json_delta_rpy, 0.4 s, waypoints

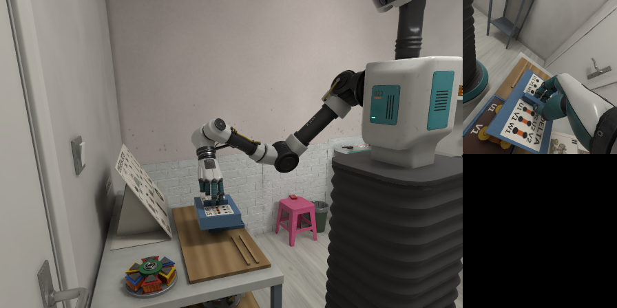R 486 -278 128, 0 1 -100, 22 98 1, 6, tips 15 36 124, 25 57 125, 3 57 125, -10 42 56, -22 42 51. Base. Camera 832 555 493, -43 -88 -23, -90 44 -3

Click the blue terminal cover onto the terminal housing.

{"arm": {"position": {"x": -39.4, "y": -58.2, "z": -0.7}, "grip": 0.00, "thumb": {"thumb_x": 3.2, "thumb_y": 31.1, "thumb_z": -15.0}, "index": {"index_x": -4.2, "index_y": -16.5, "index_z": -7.1}, "middle": {"middle_x": 2.0, "middle_y": -15.0, "middle_z": -8.0}, "ring": {"ring_x": 0.0, "ring_y": 1.0, "ring_z": 0.0}, "little": {"little_x": 0.4, "little_y": 0.0, "little_z": -0.1}}, "base": {"forward": 0.1, "left": -0.6, "turn_left": 0.0}}
